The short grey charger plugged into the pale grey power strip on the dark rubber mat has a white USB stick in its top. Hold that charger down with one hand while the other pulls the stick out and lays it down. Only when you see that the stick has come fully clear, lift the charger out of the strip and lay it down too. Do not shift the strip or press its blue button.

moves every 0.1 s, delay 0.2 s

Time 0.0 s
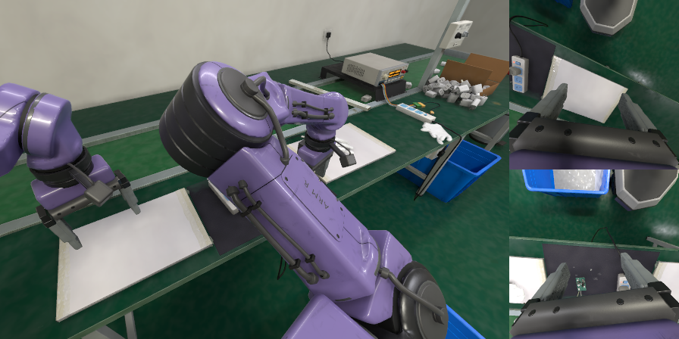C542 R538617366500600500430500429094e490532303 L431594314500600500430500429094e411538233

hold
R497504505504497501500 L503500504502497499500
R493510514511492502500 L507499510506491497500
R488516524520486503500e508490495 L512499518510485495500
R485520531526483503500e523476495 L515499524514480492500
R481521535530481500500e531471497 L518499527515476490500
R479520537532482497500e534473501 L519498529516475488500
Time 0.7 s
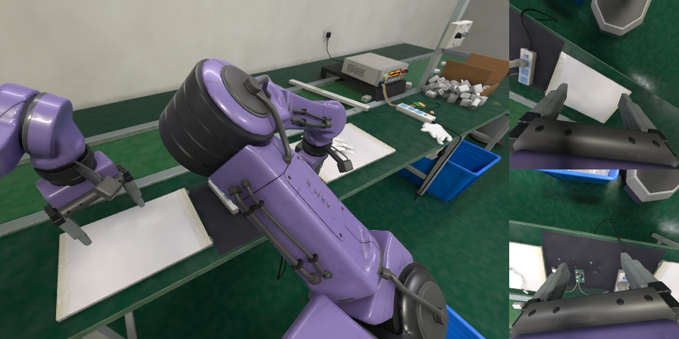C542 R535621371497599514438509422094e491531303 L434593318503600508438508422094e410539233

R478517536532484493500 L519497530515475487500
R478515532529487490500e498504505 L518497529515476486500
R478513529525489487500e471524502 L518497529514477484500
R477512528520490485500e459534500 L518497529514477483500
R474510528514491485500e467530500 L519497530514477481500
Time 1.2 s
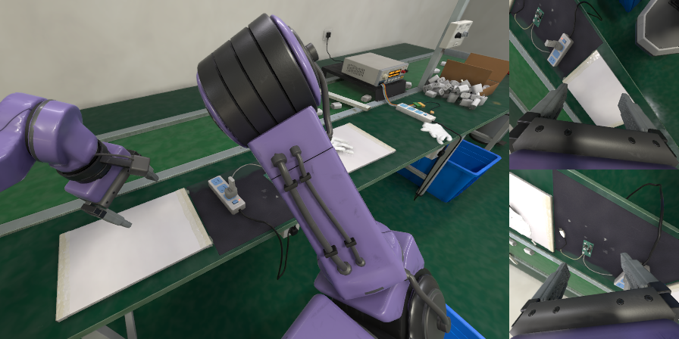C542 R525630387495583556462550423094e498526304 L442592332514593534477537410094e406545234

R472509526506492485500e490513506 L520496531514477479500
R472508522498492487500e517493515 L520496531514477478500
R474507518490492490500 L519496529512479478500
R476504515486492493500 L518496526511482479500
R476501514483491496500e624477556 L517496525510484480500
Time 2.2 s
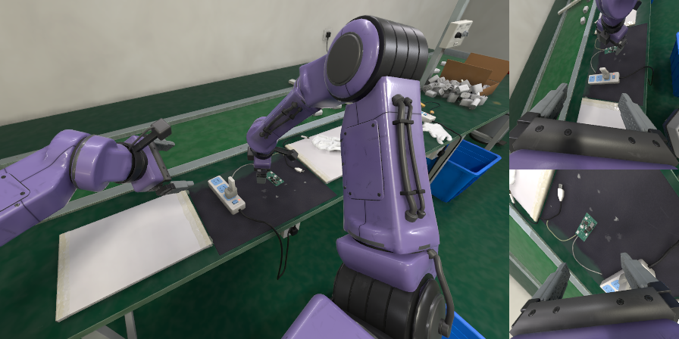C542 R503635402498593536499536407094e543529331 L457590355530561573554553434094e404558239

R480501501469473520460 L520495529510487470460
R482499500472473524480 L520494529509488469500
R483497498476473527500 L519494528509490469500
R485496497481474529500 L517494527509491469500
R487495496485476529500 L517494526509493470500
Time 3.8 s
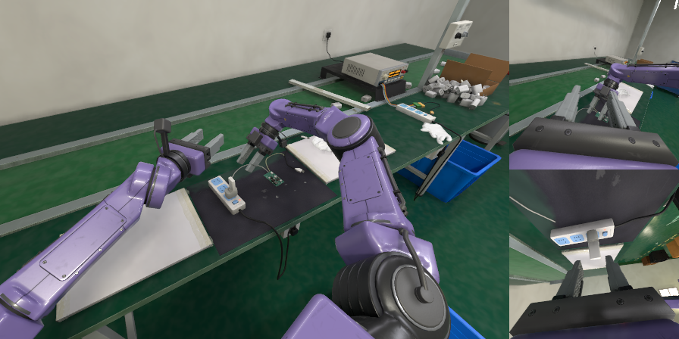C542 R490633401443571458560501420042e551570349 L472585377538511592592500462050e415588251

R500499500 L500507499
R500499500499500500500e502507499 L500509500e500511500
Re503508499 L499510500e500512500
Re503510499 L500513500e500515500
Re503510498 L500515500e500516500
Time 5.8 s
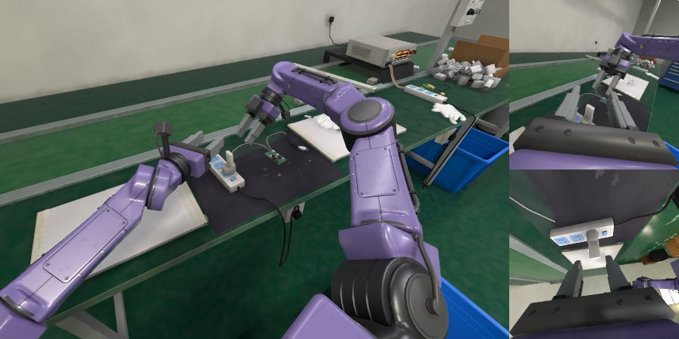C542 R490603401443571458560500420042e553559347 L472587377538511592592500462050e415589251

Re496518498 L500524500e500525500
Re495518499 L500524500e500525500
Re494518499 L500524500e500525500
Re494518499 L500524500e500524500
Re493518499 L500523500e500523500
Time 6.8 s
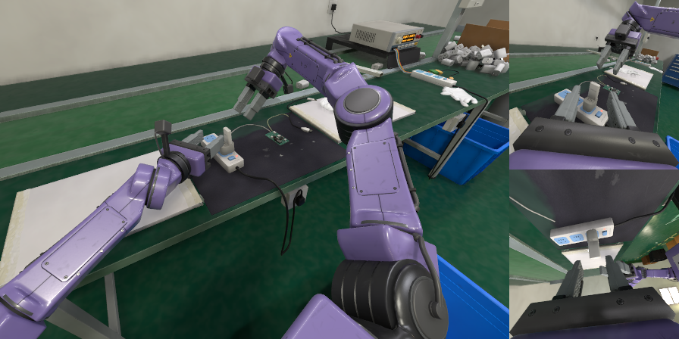C542 R490582401443571458560500420042e549553346 L472586377538511592592500462050e415588251

Re495508500 L500510500e500510500
Re496506500 L500508500e500508500
L500505500e500505500
Le500503500
hold
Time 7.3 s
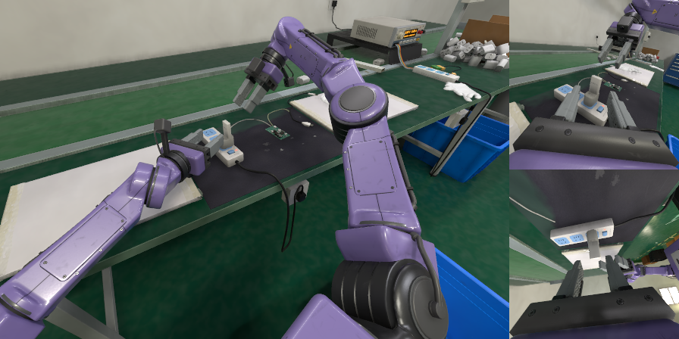C542 R490577401443571458560500420042e546553346 L472585377538511592592500462050e415589251

hold
R499501499 L501501501500499500460
R495506496 L504505510500499500460
R491511494 L508509519500500500460
R488515491 L511511526500500500482
R487517490 L512511527
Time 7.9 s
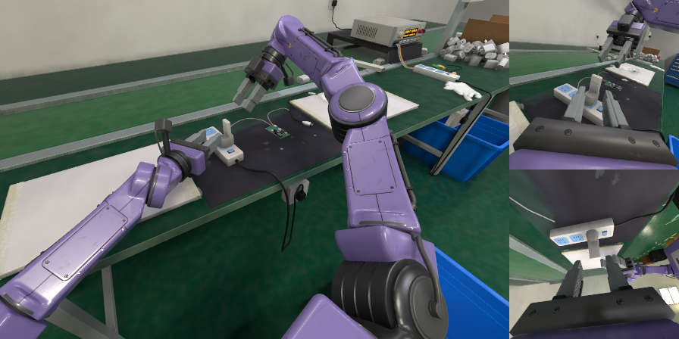C542 R489577400443571457560500420042e548553345 L473586379538511592593500462008e418588253

R486517489 L511510523
R487516490 L508507518
R488514491 L503505511
R490512492 L500505506
R492510493 L499506502
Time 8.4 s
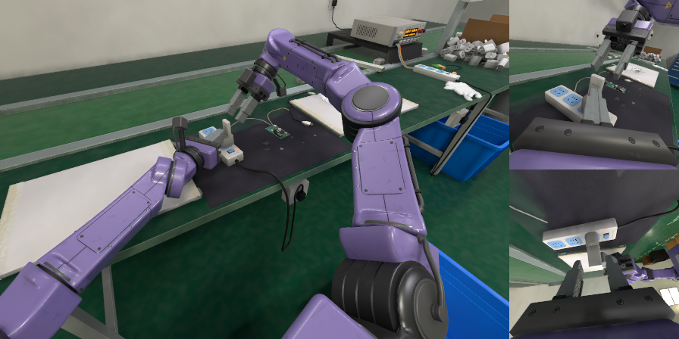C542 R483584396443571457560500420042e552553345 L477590389538511592592500462000e430581259

R493508495 L499506501
R496505497 L500504500
hold
hold
L500503500
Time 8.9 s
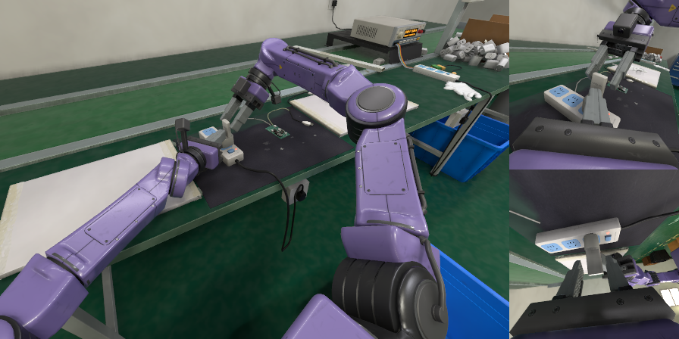C542 R480588394443571458560500420042e553553345 L477592390538510592593500462000e431580259

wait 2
R500500501500500500460
R500500501500500500460
R500501500500500500460
hold
R500500500 L500504500
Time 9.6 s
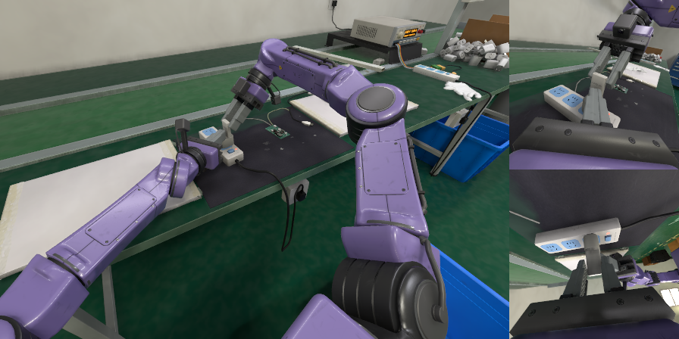C542 R480588394443571458560500420027e553553345 L477592390538510592593500462000e431581260

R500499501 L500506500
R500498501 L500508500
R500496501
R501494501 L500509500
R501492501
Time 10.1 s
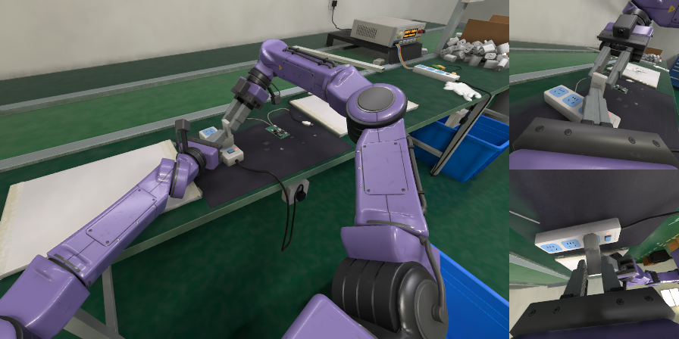C542 R480588394443571458560500420027e553553345 L477592390538509592593500462000e431581260

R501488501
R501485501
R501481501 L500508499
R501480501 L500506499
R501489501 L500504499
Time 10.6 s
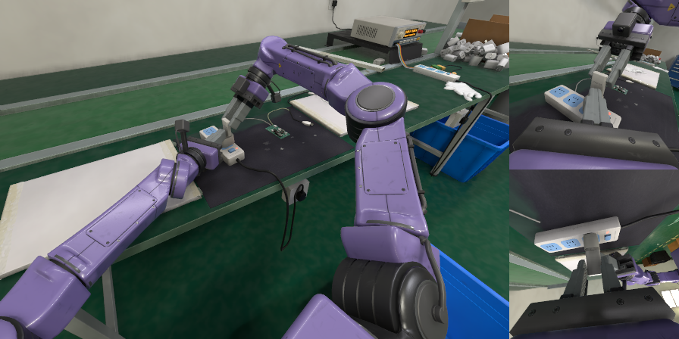C542 R480584394443571458560500420029e553552344 L477592390538508592592500462000e431582260

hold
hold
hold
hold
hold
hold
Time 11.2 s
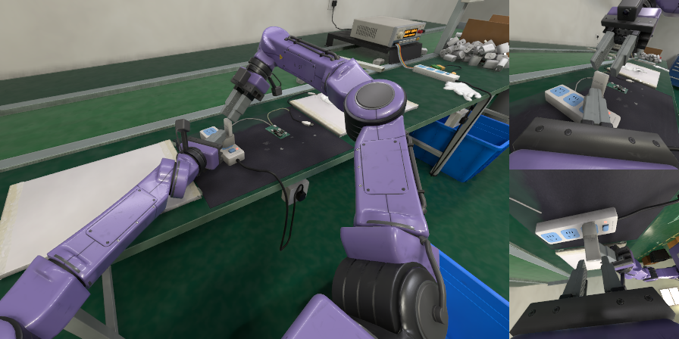C542 R481581394443571458560500420028e552551344 L477592390538509592593500462000e431581260

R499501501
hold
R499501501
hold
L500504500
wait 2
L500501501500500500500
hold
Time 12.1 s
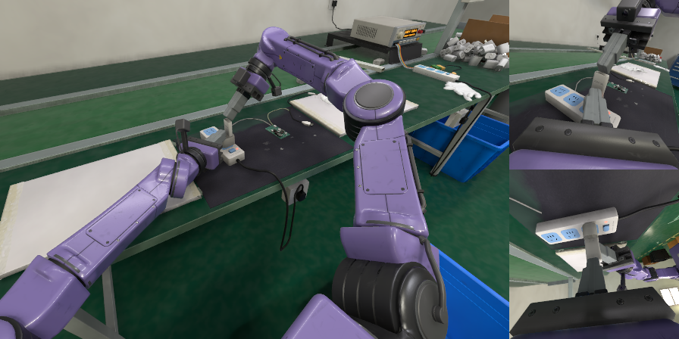C542 R480582394443571458560500420000e551551344 L477592390538509592593500462000e431581260

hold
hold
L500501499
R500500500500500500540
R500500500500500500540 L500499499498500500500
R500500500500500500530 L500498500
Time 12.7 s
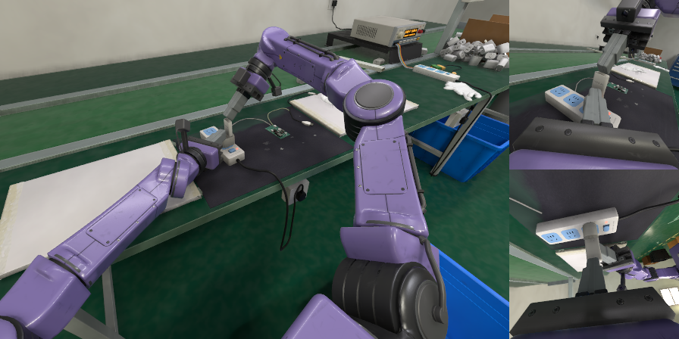C542 R480582394443571458560500420000e551551344 L477592390538509592593500462000e431581259

L502498501
R500501500 L503499502
R500505500
R500510500 L501501501
R501514500 L500504500499500500500
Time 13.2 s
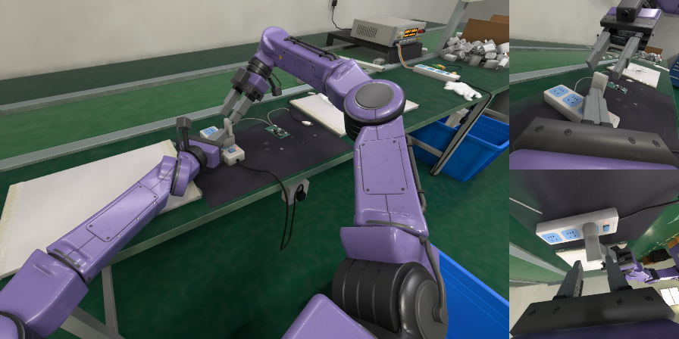C542 R480582394443571458560500420042e552551344 L478591390538511592593500462000e432578260

R501516499 L500505500499500501500
R501516499 L500507500498500501500
R501515500 L500509500
R500514501 L500511500497500501500
R500511501 L500512500
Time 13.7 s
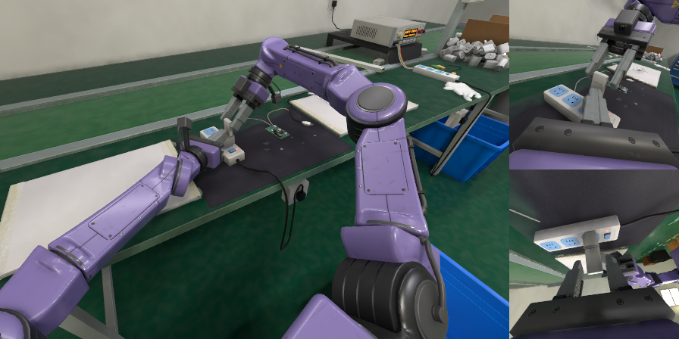C542 R481588394443571458560500420042e553553345 L478592391538511592593500462000e433576261

hold
R500505502
hold
hold
hold
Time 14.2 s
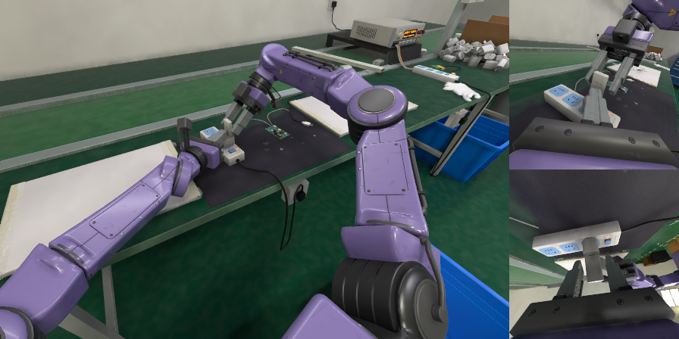C542 R481591395443571458560500420042e554554346 L477592391538511592593500462000e433576261

hold
hold
hold
R499502503
hold
hold
R500502503
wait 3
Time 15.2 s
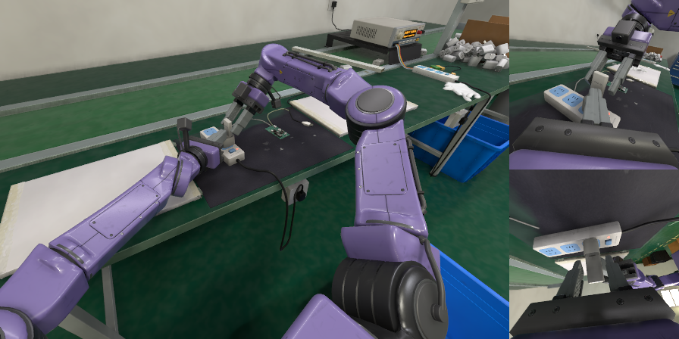C542 R481591395443571458560500420042e554554346 L477592391538511592593500462000e433576261

R499503502
R498503502500500500460
R498503502500500500460
R499502502500500500473
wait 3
R499501502
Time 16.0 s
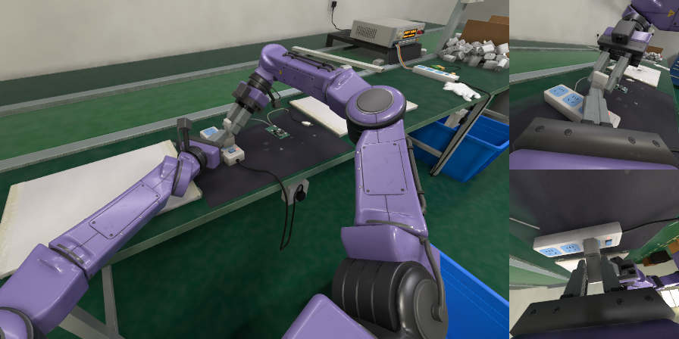C542 R481591395443571458560500420027e553554346 L477592391538511592593500462000e433576261

R499499502
R499498502
R499497502
R499495502
R499494502
R499493502499500501500
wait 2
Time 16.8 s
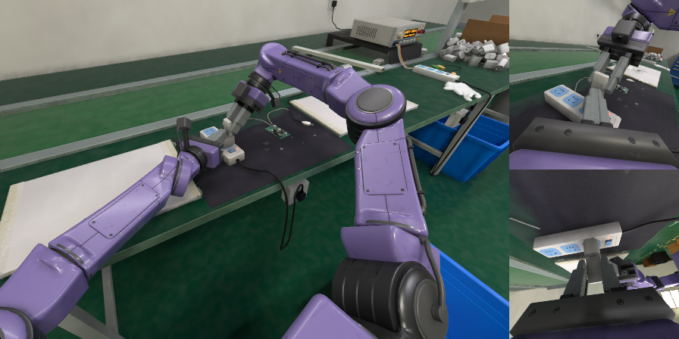C542 R481591394444572458560500420027e553554345 L477592391538511592593500462000e433576261

hold
hold
hold
hold
R500497501
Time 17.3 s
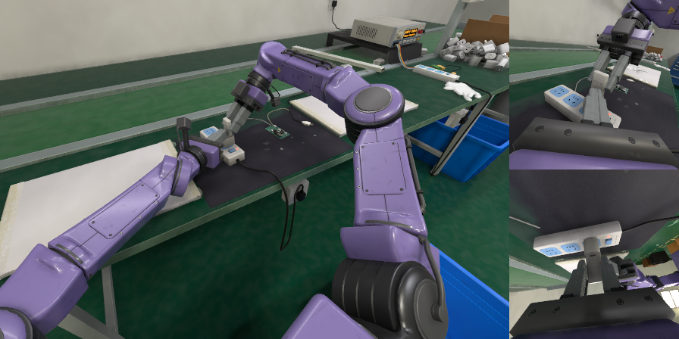C542 R481590395445572458560499420027e553553345 L477592391538511592593500462000e433576260

R500502502 L501513499
R500501502
R500500502
R500499502
R500499502
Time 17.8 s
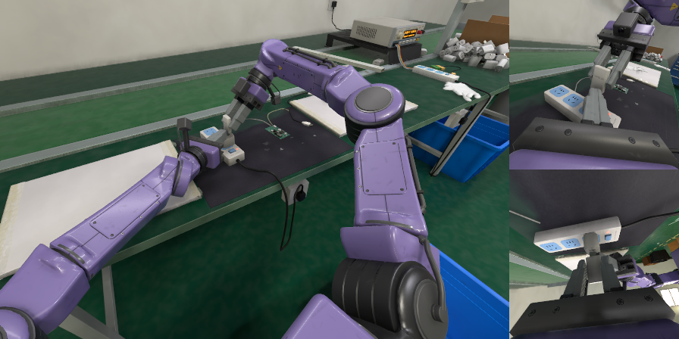C542 R480588395443570458560500420027e552553346 L477592391537510592593500462000e433576261

R500499502
R500499502
R499499503
R499498503
R499498503 L501512500
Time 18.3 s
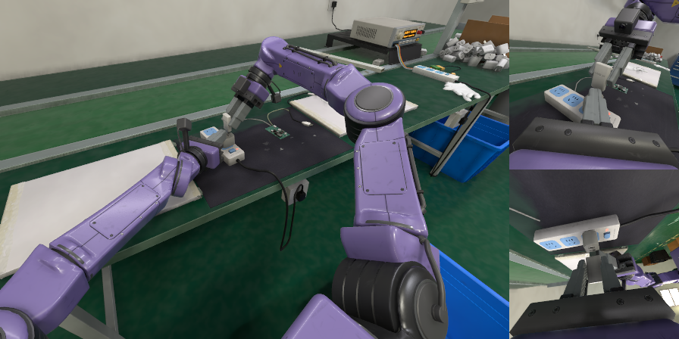C542 R481586395443571458560500420027e552553346 L477592391538510592593500462000e433576261

R500498502 L501511500
R500499502
hold
hold
hold
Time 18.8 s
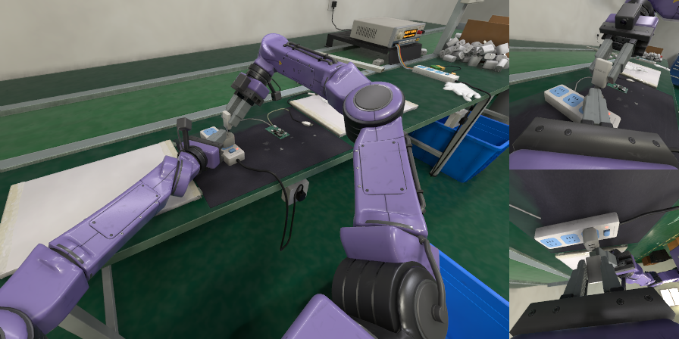C542 R481585395443571458560500420027e552552345 L477592391538511592593500462000e433576261

R501496501494508495500 L501509500
R505491500487517490500 L501507500498500500500
R514492498477529483500 L501506500
R523498495469537477500 L501505500
R530503493464543474500
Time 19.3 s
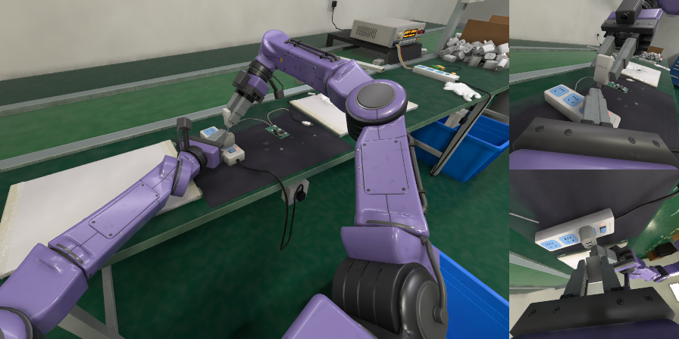C542 R482582394443571458545485412027e553550344 L477592391538511592593500462000e433576261

R533505491462546473500
R534507490461547472500 L501505500
R533508490461547472500
R533509490461546472500
R532511491462546472500
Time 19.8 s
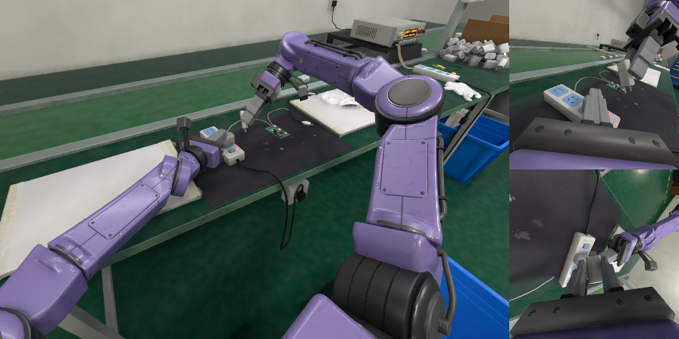C542 R496584390443571458471435430027e565547339 L478592391538511592593500462000e433576260

R530515492462546472500
R527520492462546471500
R522526494461546471500
R516529496462547472500
R509531498462547472500
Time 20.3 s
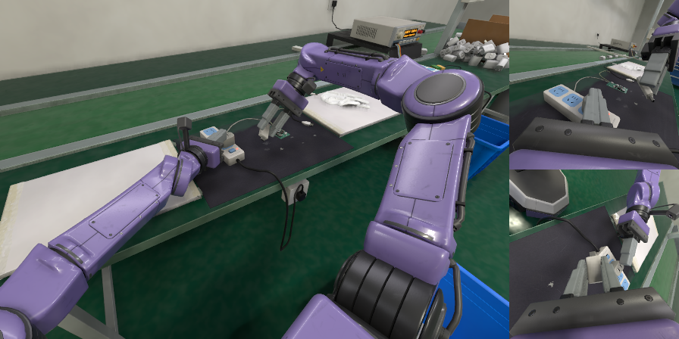C542 R508590387443571458420441509027e571542333 L478592391538511592593500462000e433576260

R504529500463545472500e485491501
R501527501468539476500e484493503
R500524501476530482500
R500520501486519489500
R500516500
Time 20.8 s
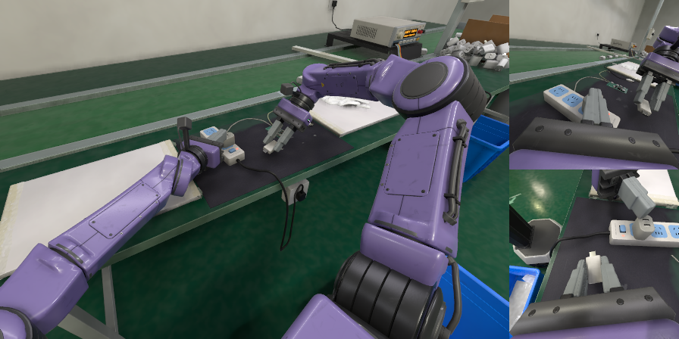C542 R511601386444571457431489572027e566539333 L478592391538511592593500462000e433576260

R500512501
R500509501
R500506501
R499503501500500500515
hold
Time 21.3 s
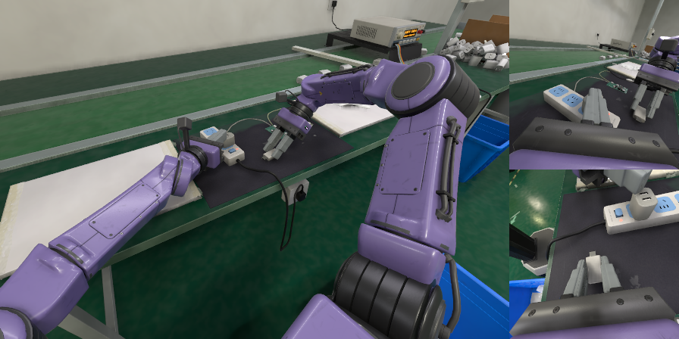C542 R511607386443571458440500580027e564539334 L478592391538511592593500462000e433576260

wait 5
R500501500
R500500499
hold
hold
hold
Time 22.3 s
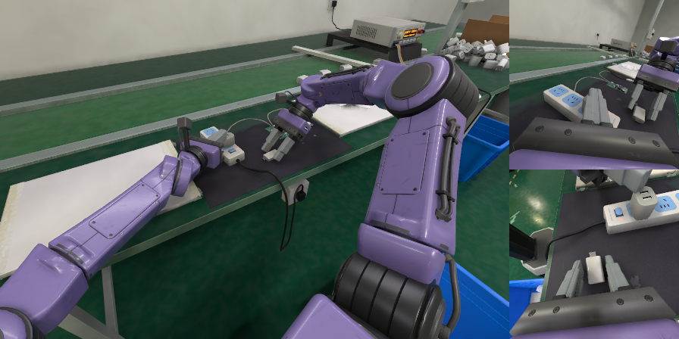C542 R511607386443571458440500580042e564539334 L478592391538511592593500462000e433576260

R500490501 L500501500499500500500
R500479501 L501498499500500500536
R498465502e500493495 L502498495e489520497
R494458502e496491494 L499497490e483534494
R483461507 L492496487500500501500e479534492
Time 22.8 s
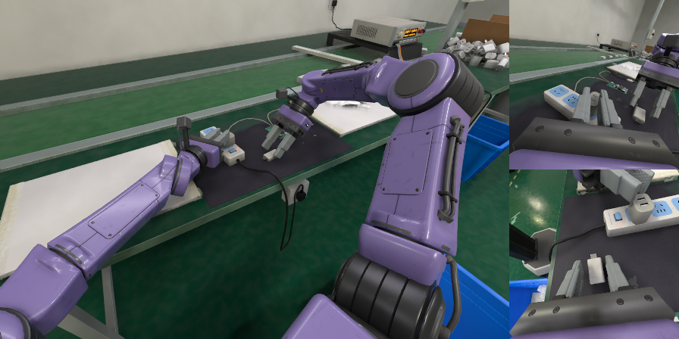C542 R511603385443571458440500580042e564538333 L478592390538511592593500462032e433576260

R471470513 L489496487500501503500e479519490
R460483518 L492500491500502506500e485500493
R456493521 L496504496500503509500e492484497
R456499520 L498506501500504511500
R458503518 L497506504501504513500
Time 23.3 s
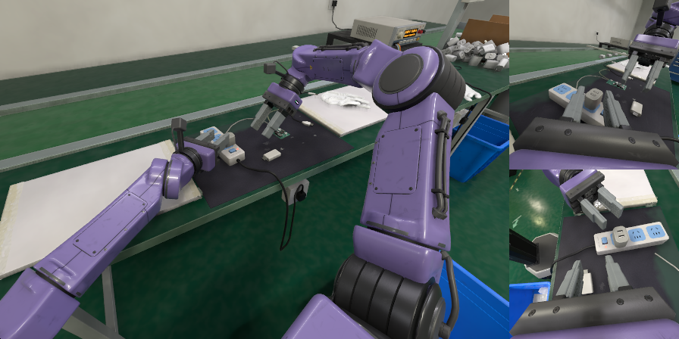C542 R499590391444571458440500580042e555537335 L476591386539514591592505460036e425584257

R463509512 L497506505501504513500
R468515506 L498508505500504512500
R476519500 L500510505500504509500
R483520496 L501511505500503506500
R489518495 L501511504
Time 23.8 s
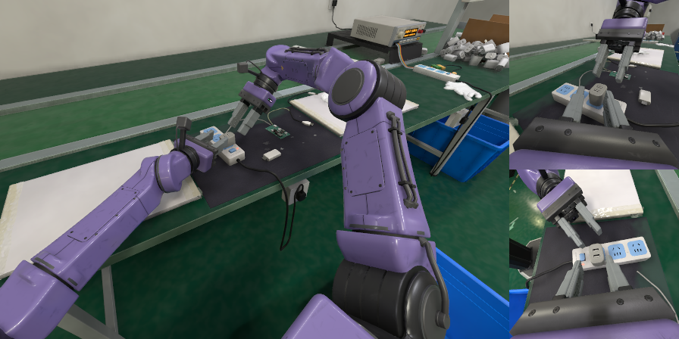C542 R485593396444571457440500580042e544542340 L475594388541520589588520456036e427582258

R493514495500500500500 L501509503
R496509496 L500505502500500501500
R498504498
hold
hold
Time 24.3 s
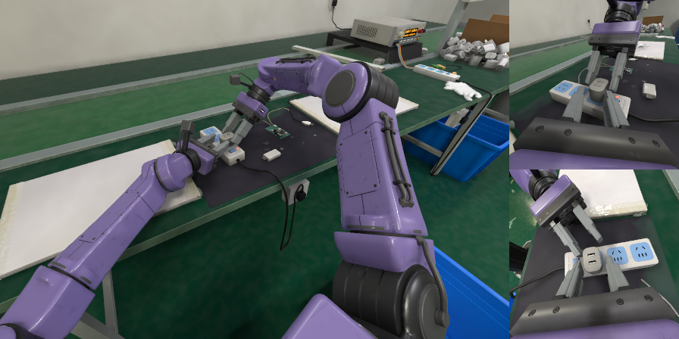C542 R480599394444571457440500580042e542543341 L475598389542522588586523454036e431586259

hold
hold
R500499499
hold
hold
R500499499
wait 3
R500500500500500500460
R500500500500500500460
R500500500500500500471
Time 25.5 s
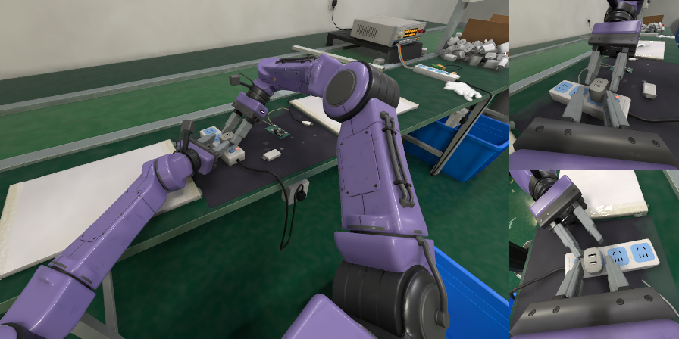C542 R480599394444571457440500580042e542542341 L475597389541522588586523454036e431586259

hold
L500502500
R500499500 L500504500
L500507500
R500497500 L500509500
R500496500 L500511500
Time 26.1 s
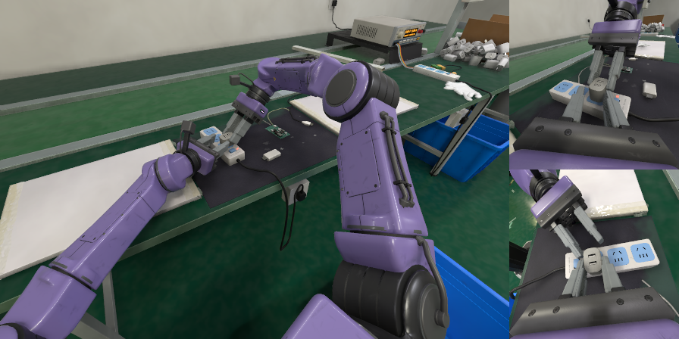C542 R480599394444571457440500580029e542542341 L475598389541522588586523454036e431587259

R500495500 L500512501
R500494500 L500513501
R500492500
hold
hold
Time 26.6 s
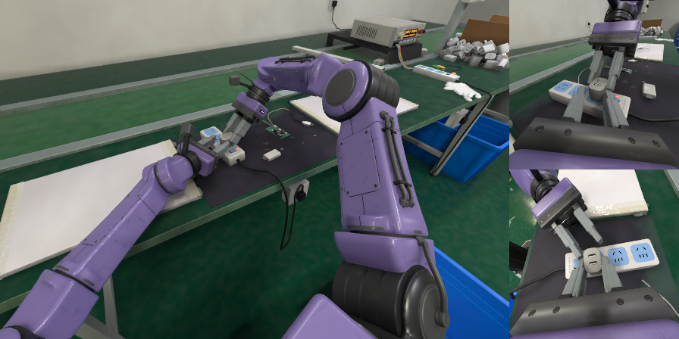C542 R480599394444572458440500580029e542542341 L475598389542519589586522454034e432589259

hold
hold
hold
hold
R500497501
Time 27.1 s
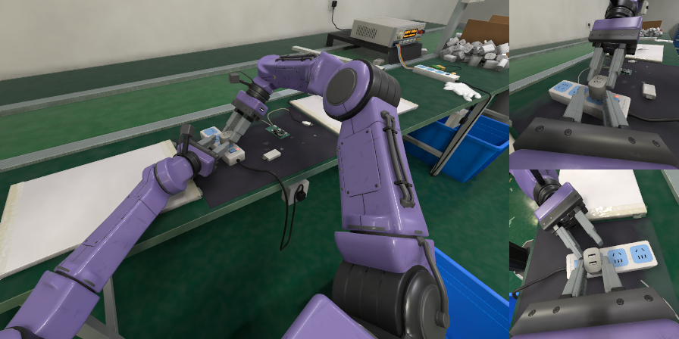C542 R480597394444572458440500580029e542542341 L475598390542518589586522455034e432589260

R500496501
R500494501
R500493500 L500511501
R500491501 L500510501
R501490501 L500509501
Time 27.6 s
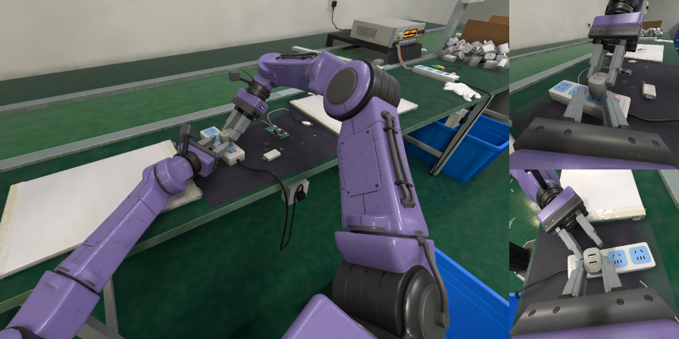C542 R480595394444571458440500580029e542542341 L475598390542518589586522455034e432589260

R500487502 L500506501
R500483501501499501500 L500504501
R502478502506492505500 L500502501
R506476503513484510500 L500500500
R515482505522472517500 L501499500
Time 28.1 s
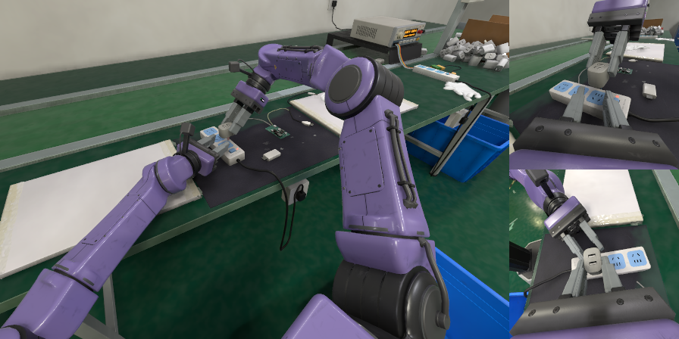C542 R480590394444571458439499579029e542541340 L475598389542520589586522455035e432588259

R522490506530462523500 L501498500
R528499507535456526500
R529504508537454527500
R529509508538453528500
R527512508538453528500
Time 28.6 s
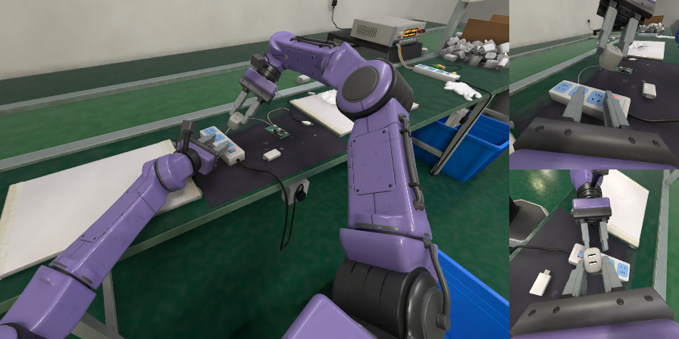C542 R488584396443570457418455535029e547542340 L475597389541522588586523454036e431586259

R523516507538453528500
R519519505538453528500
R512522503538453528500
R507522501538453528500
R503522500538454528500
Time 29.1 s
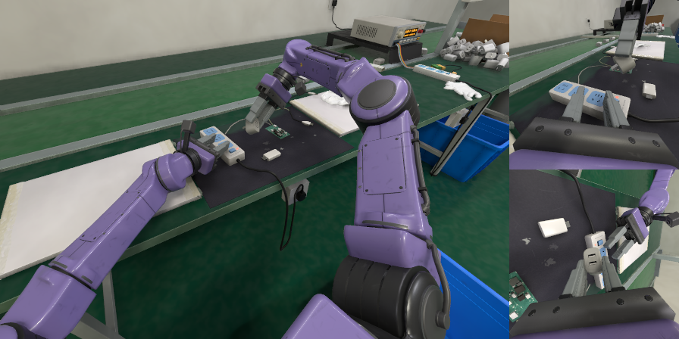C542 R499591399443570457456430443029e556550343 L475597389541522588586523454036e431586259

R501520500538454528500
R501517500538454528500
R500515500537455527500
R500512500532461523500
R500510500525469518500
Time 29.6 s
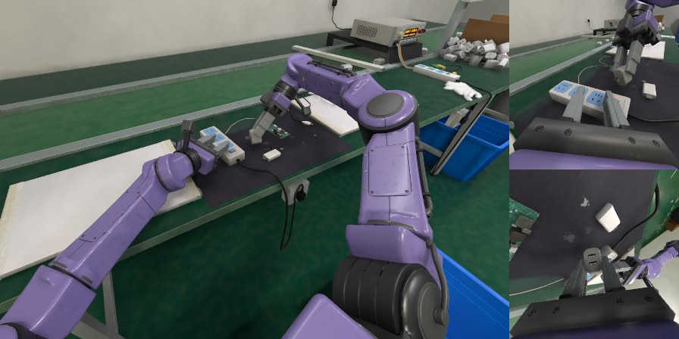C542 R500600399443570457533472410029e560557344 L475597389541522588586523454036e431586259

R500507500515481511500
R500506500
hold
R500502500501500501500
hold
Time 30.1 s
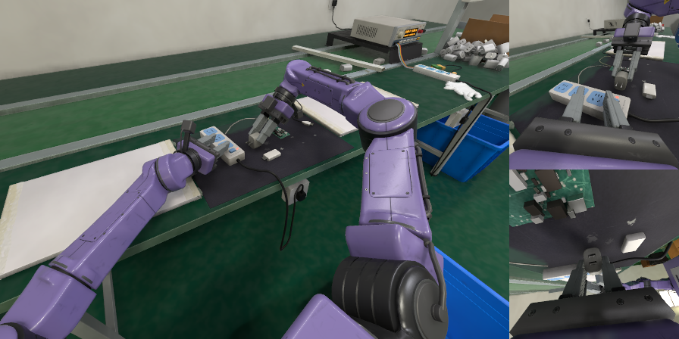C542 R500603399444571457560499420029e561559345 L475597389541522588586523454036e431586259

L499500500
hold
hold
R499501500500500499518
hold
